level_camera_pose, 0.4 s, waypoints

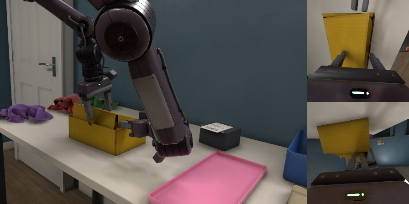R -73 223 745, -70 17 69, -70 -1 -71, 14. L -178 207 815, 14 97 18, -60 22 -77, 75. Base. Camera 330, 1 19 98, 100 -6 0
R482556436430517569430499429014 L455552454514597518440522423075 B500500500

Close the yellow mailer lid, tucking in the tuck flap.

R488549432430517569430500429014 L455556452512598515439519423075
